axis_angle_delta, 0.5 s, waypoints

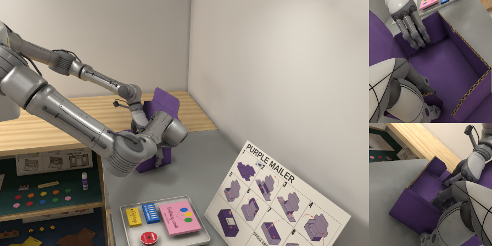R 595 -104 29, -1 10 -99, -5 99 10, 43, tips 16 33 134, 25 89 136, 6 94 135, -11 101 131. L 613 109 17, -13 7 -99, -17 98 10, 0, tips 17 -39 134, 25 -53 134, 6 -54 133, -11 -57 130. Base. Camera 4 -1250 817, 49 76 -43, 85 -52 3

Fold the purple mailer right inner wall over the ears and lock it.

right position: 0.5 -0.1 -0.3; rotation: 0.97 0.08 0.21 7.3; gripper: 3.5; thumb: 0.0 0.4 -0.1; index: 0.0 -0.6 -0.1; middle: 0.0 -0.3 0.0; ring: 0.0 -0.3 0.0
left position: -0.2 0.3 -1.3; rotation: 0.93 0.35 0.15 0.8; thumb: 0.1 -1.7 -0.6; index: -0.2 0.6 -0.3; middle: 0.0 0.0 0.1; ring: -0.1 -0.1 0.1
base: 0.0 0.0 0.0
